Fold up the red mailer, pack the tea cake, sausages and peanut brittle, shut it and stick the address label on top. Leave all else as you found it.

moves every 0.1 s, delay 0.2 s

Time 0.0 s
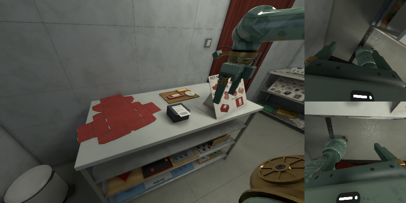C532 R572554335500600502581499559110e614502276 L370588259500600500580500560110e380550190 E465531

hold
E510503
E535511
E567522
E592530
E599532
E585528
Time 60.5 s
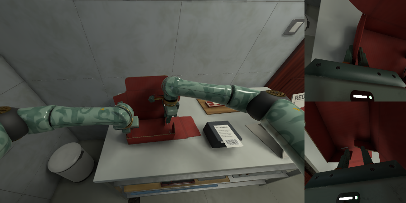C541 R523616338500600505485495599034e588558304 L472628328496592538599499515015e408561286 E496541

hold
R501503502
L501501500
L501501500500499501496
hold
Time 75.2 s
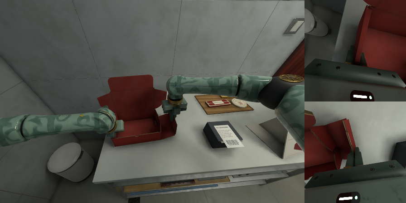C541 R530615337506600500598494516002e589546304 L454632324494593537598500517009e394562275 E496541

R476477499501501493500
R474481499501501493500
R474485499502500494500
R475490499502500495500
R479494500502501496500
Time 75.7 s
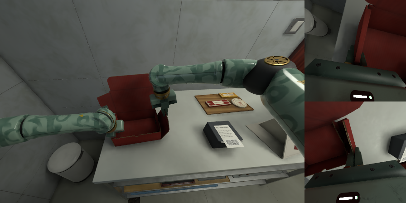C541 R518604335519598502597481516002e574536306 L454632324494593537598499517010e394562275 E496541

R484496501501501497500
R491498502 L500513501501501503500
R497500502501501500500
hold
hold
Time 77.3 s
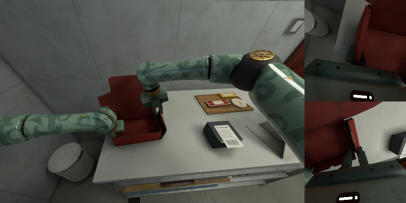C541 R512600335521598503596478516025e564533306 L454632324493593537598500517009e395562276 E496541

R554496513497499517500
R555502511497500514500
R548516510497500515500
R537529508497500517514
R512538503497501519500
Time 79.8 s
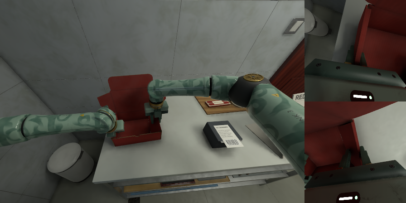C541 R508621336500600501598499518027e570548307 L454632324493593537598500517009e394562276 E496541

R506516502516500503490
R505515500513500502490
R503513499510500501500
R501513499507500501500
R500511501504500501500
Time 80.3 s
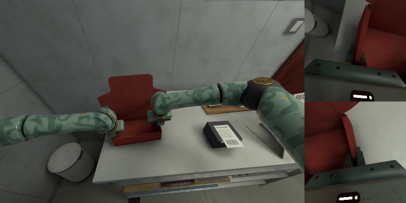C541 R510626337495596527598500518010e579550306 L454632325493593537598500517009e394562276 E496541

R499512502503500501500
R499513503504500500500
R499513504504500500500
R499514505504500501500
R499513505505500501500
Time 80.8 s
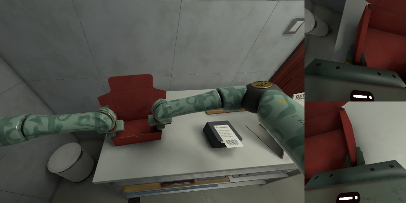C541 R510630337493593537598500518009e580552306 L454632325493593537598500517009e394562276 E496541

R499513506506500501500
R499514506506500502500
R499514506506499502500
R499514505506499501500
hold
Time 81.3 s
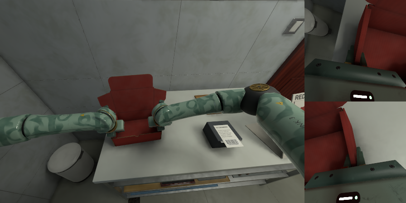C541 R510631338492590543598500518010e580555306 L454632325493593537598500517009e394562276 E496541

hold
hold
R500508501498500500500 L499506501
R501502500493500499500 L500500502
R505500506496501499500 L504498509502502501500
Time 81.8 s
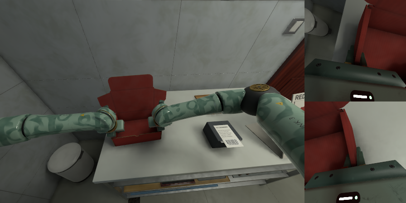C541 R510630338492590544598500518010e580555306 L454632325493593537598500517010e394562276 E496541

R511499514500502500500 L509498518502504501500
R516499518501504500500 L514499523502504501500
R518500520501504500500 L516499526501504501500
R516500518500504500500 L514500524501504500500
R513500514500504499500 L511500519501504500500
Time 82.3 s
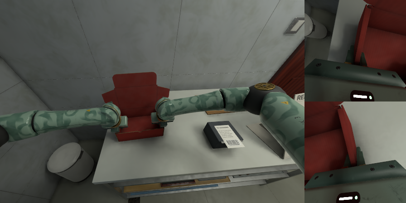C542 R515630343494592538599500515009e582553305 L458632332494592538599500514010e399562278 E496541

R508500509 L507500511
L502500504
hold
L500500500
B500499500
B502492500
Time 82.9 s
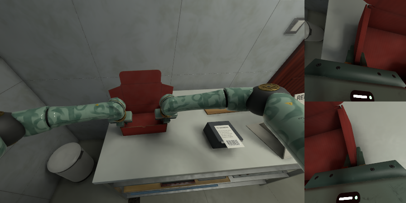C542 R519630348495592538599500512009e585554304 L462632339496592538599500511010e405563282 E496541

B504479500
B507465500
B510454500
B512446500
B512443500
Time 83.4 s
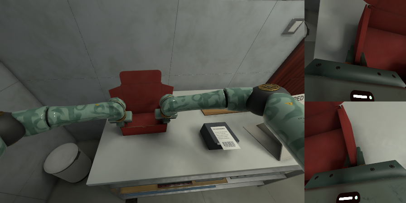C542 R519630348496592538599500512009e586554304 L462632339496592538599500511010e405563282 E496541

B512444500
L500500500501501501500 B511450499
B509459499
B506472500
B503486500
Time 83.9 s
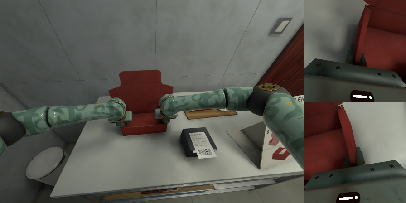C542 R519630348495592538599500512009e584554304 L462632339496592538599500511010e404563282 E496541

hold
hold
hold
hold
R500497500500500500519 L500497500500500500519
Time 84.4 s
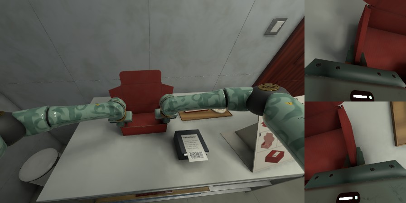C542 R519630348496592538599500511009e585554304 L462632339496592538599500511010e405563282 E496541

R500490500500500500527 L500490499500500500526
R500468498 L501468498
R502447495500499500505 L500446496500501500510
R508439490499493499500 L495440489498508501500
R515443482497486497504 L488445480496516501512
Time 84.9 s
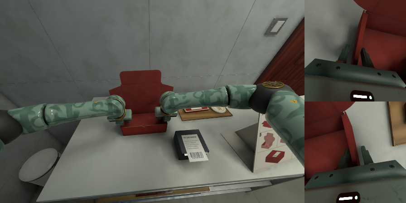C542 R519624347495592538599500512036e586550304 L462625338496593538599500511036e404559282 E496541

R525454473494477496500 L479460470494525502500
R534463466492468495503 L473473463492532503512
R539468462492465494500 L471478460491535503500
R540469461492464494504 L470479458490536504512
R539469461492464494500 L470480458491536505500
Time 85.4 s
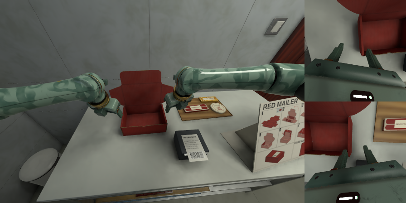C542 R530597337489595529590497544048e603535296 L454601326505595530597503475070e390547272 E496541

R540469462492464493503 L470480458492536506512
R541469461492464493500 L470480458493536507500
R540469461493464492503 L470481459494535508512
R539470463495465492500 L471482460494535508500
R536473466497468492500 L473483463495533508504
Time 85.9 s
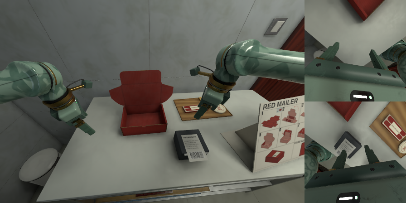C542 R552580317488599509543497590055e623531279 L438590304510599511560503420094e376542254 E496541

R529479473498474493500 L478487470496525506500
R520485481498482495500 L485491480497517504500
R510493490498491497500 L492495490498509503500
R503498497499497498500
hold
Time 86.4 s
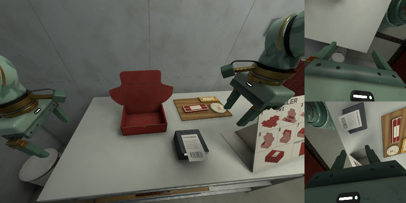C542 R569567302498600501493499600058e631529267 L426582287501600501513501401110e371540241 E496541

L500500499499500500500
hold
hold
hold
R501500499
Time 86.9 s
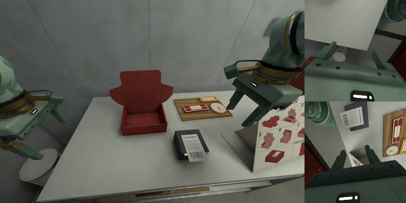C542 R570567301500600500490500599058e631529267 L425582286500600500510500401110e371540241 E496541

R501499498
hold
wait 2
E508498
E530494
E562487
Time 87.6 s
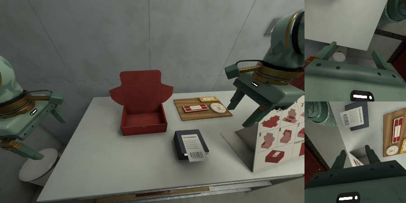C542 R570567300500600500490500600058e631529266 L426582286500600500510500401110e371540241 E496541

E595480
E621475
E634472
E632472
E615476
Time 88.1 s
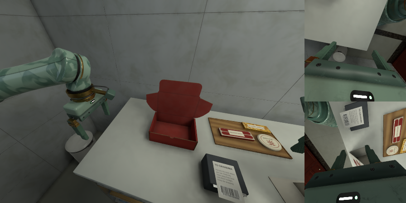C537 R595569266500600500532500595058e637531210 L458584313500600500468500405110e389542295 E520536

E585482
hold
hold
hold
hold
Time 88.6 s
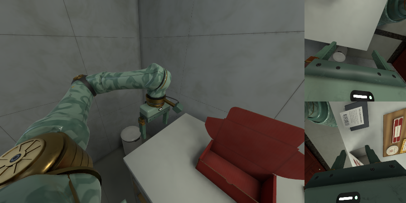C530 R604572217500600500574500567058e613534148 L506587324500600500426500432110e438545342 E549530

hold
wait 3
B500496499
B501490497
L501499499 B502483495
B502477494
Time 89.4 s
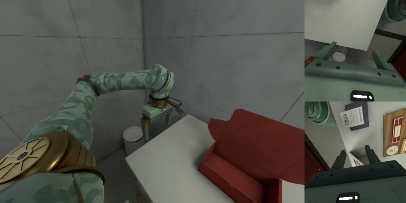C530 R604572216500600500575500566058e613534146 L508587324500600500425500434110e440545342 E550530

B502471492
B503465491
B504460489
B504455488
B504450487
